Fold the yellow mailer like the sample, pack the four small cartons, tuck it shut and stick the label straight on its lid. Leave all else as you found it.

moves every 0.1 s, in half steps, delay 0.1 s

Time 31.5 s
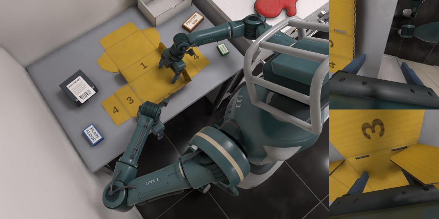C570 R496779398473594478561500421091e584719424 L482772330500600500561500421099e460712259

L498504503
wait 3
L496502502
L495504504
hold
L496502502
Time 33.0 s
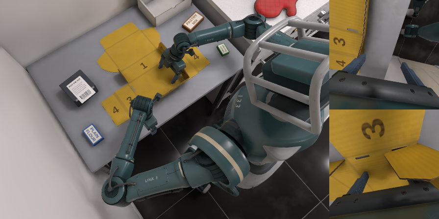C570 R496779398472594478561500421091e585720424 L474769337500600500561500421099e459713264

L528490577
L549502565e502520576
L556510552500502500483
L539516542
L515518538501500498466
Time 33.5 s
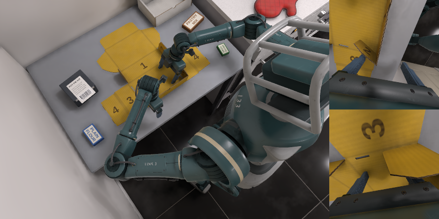C570 R496779398472593478561500421091e585720424 L482766354500600499561500421098e458718284

L502518536
L501518533500500500467
L501514526
L499508519500502500468
L496506512
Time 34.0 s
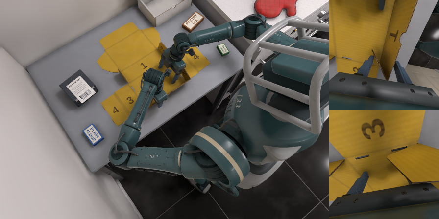C570 R496779398472593478561500421091e585720424 L485770363500600500561500421053e460721292

L499506509500500500490
L497504508500498500490
L498504506500500500477
L498504506
L498504503501500498495
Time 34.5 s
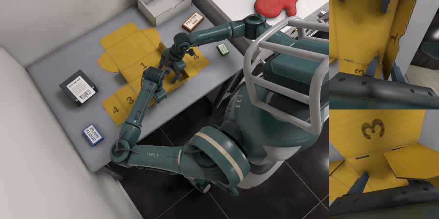C570 R496779398472593478561500421091e585720424 L485771365499600500561500420034e461722294

L497500500
L498498496498500499511
L496498495
L496498495500500500524
L496498495
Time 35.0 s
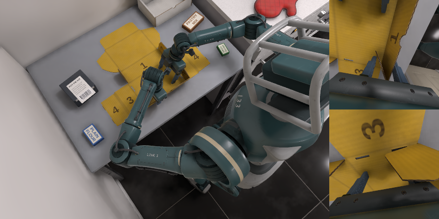C570 R496779398472593478561500421091e585720424 L485770364500600500560500420046e461721293

L496496495500500500522
L491486481
L483474466498500499519
L477466456
L474462457500500500507
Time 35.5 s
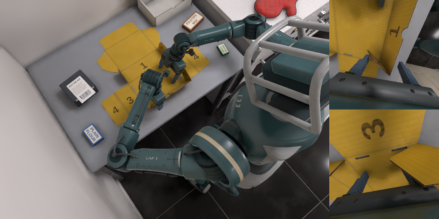C570 R496779398472593478561500421091e585720424 L483767359500600500560500420085e459719288

L470450463
L461440475498500499503
L451448514
L443464552498500499504
L441480578
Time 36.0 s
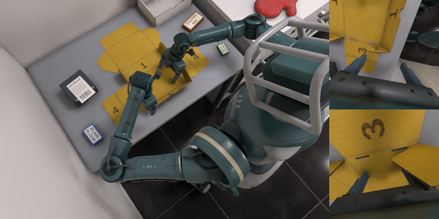C570 R496779398472593478561500421091e585720424 L474753352500600500561500420095e456712281

L441494588500500500504
L443508590
L441520588500500500504
L441532588
L444542585502500501503
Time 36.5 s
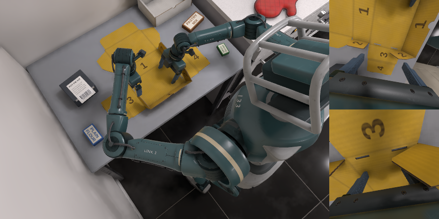C570 R496779398472593478561500421091e585720424 L458751375501600500561499420107e457710301

L451550578
L458560566500500503500
L472572542
L488576516
L496552502
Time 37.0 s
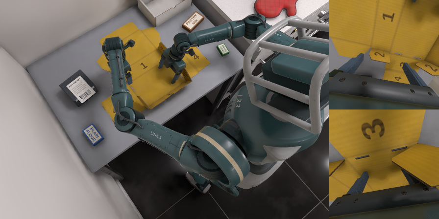C570 R496779398472593478561500421091e585720424 L447765392501600500561499420110e465710320

L497520500
hold
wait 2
L499504502
L499506502
hold
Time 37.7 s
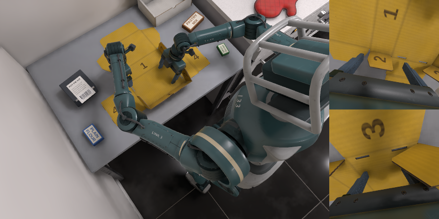C570 R496779398472593478561500421091e585720424 L447771393500600500561500420110e467713320

hold
hold
R507536500501498496500 L501504498
L503506495
L505506494
L506504492e490498486
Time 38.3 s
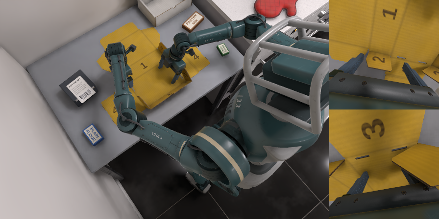C570 R496779398472593478561500421091e585720424 L447771392500600500561500420110e466714319

L513488482498500499500
R507536500499498494500 L520470472497500498500
L526464464494500495500
L530470458491500491500
L535480451485500487500
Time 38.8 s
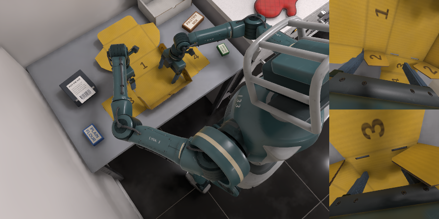C570 R497779398473593477562499422091e585720424 L451765386500600500561500420110e462712313

L537488445479500485500
L540502445479500485500
L540518445481500486500
L531532456490500493500
L520542472498500499489
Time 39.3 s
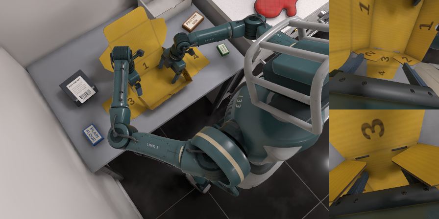C570 R497779398473593477563500422091e584720424 L461759374507599490560488421110e460712305

L508542489500500500500
L500538503495500497484
L500536510495500497500
L501534513498502496492
L498536513500502497500
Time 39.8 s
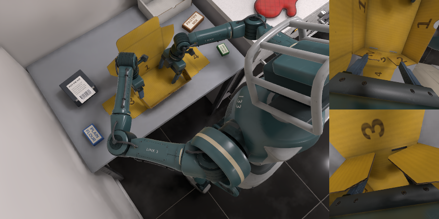C570 R497779398473593477563500422091e584720424 L463761372504600494561493421087e459714301

L496534512501502498492
L493538510502502501500
L494536508503502502500
L495536504
L496536502
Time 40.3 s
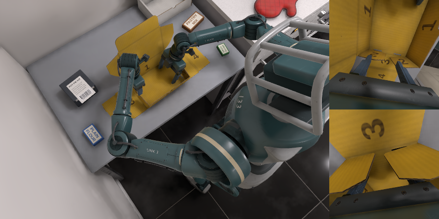C570 R497779398472593477563500422091e584720424 L462762375498600501561502421068e459715300

L497536500
hold
L498536499494500495491
L497540500
L497542500492500494481
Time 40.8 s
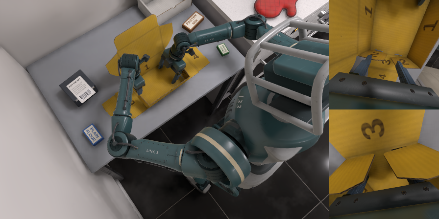C570 R497779398472593477563500422091e584720424 L462762375498600503561504421068e459715300

L494542501
L494540501
hold
L493540503
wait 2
L491544506495500497490
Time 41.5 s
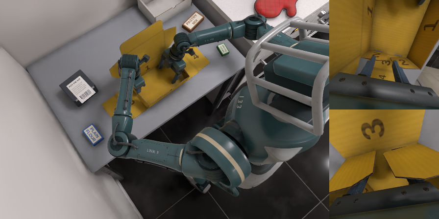C570 R497779398472593477563500422091e584720424 L462763375498600502561503421047e459716300

L487548511
hold
hold
hold
hold
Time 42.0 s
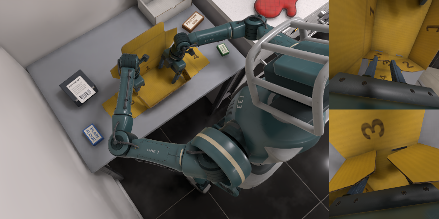C570 R497779398472593477563500422091e584720424 L461763376498600502561503421035e459716301

hold
L489548509495500494490
L485548514495500494479
L482550514
L486548512
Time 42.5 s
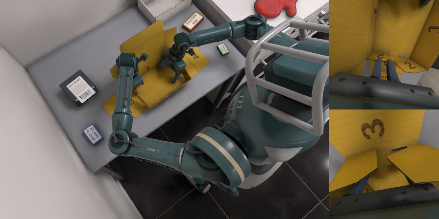C570 R497779398472593477563500422091e584720424 L460764378499600502561502421012e460716302

hold
L490550507
hold
hold
R503542502 L494544501487500491513
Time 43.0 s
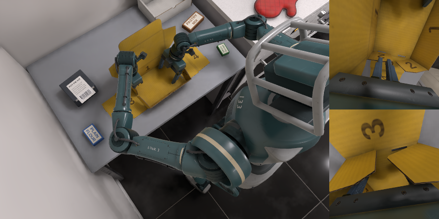C570 R497779398472593477563500422091e584720424 L460763378500600501561501421011e460715304

R502544504 L498536496476500483525
L503530492476500483500
R502546504 L504528491482502484527
L505528489485502487500
L505528489485502490524
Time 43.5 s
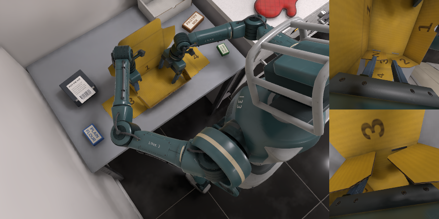C570 R497779398472593477563500422091e584720424 L461761376510599487560484421047e461714309

L505530489487504491500
L505530489490504493523
L507532487
L507532487496502495522
L507532487498504496500e497508480
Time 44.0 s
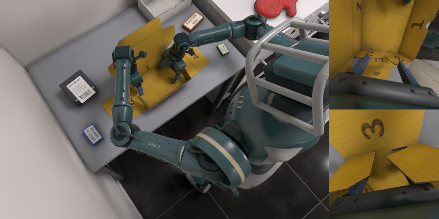C570 R497779398473593477563500422091e584720424 L464760372512598483558479421083e461713308

L507534487500504497518
L507534487500502497500
L505534489497502498500
L504532491497502498500
L502532494501502498500
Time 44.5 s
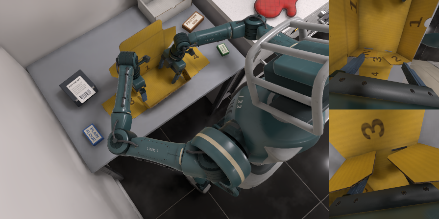C570 R497779398473593477563499422091e584720424 L466761369507599488558486419104e459714302

L498536499506502502500
L497538500510502507500
L499536502505500503500
hold
hold
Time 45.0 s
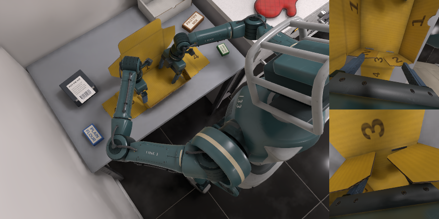C570 R497779398473593477563500422091e584720424 L466762369503600496558495418105e458715297

hold
R505542503 L495540506502498501485
R509538501 L492542514503494502469
L491546516506492502500
L492544511506492502500
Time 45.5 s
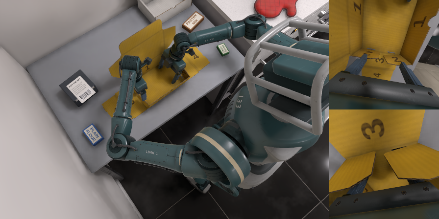C570 R497779398472593477563500422091e585720424 L465762371501600497560497420084e459715298

L495540504502494501500
hold
hold
R509500501
R510460503
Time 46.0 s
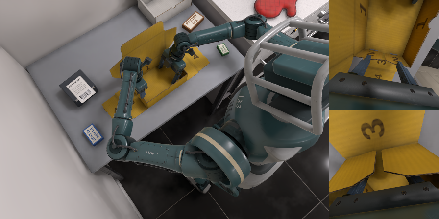C570 R497779398472593477563499422091e585720424 L465763372499600501561501421072e459716297

R510422510
R519410518500500500494
R530424519503488500500
R538440515506474499486
R539458511507466497500
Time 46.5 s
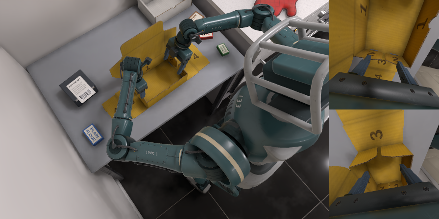C570 R504760401475594478567500426081e589711430 L465763372499600501561501421072e459716297

R539470511510464497492
R537482514510464497500
R536490516507464497492
R532498521507464497500
R531504525508464499492
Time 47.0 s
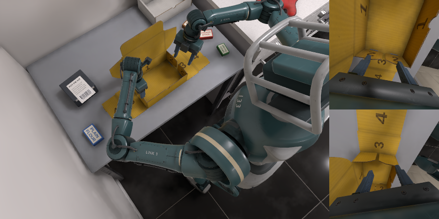C570 R515753404483596478588504452061e596705433 L465763372499600501561502421072e459716297

R530512527508462499500
R531516529508464499492
R529520531508464499500
R530522534510464497492
R529526535510464497500
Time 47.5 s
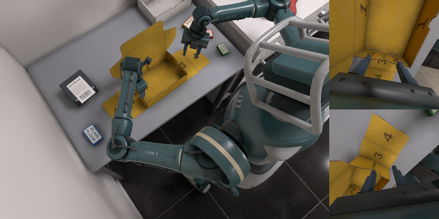C570 R524756411490598482599507485040e602704435 L465763372499600501561502421072e459716297

R528528537508464499492
R526530536508464499500
R526530536508464499492
R528530537510462497500
R528530540510464497492
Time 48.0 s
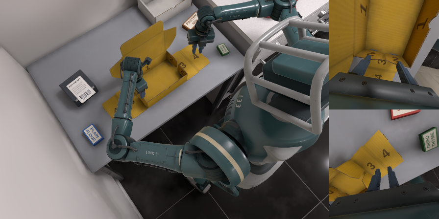C570 R532762420496599489598506520020e608704436 L465763372499600501562502421072e459716297

R526530539508464499500
R526530539508464499495
R525530537508464499500
R525532537508464499495
R519546531508470499500
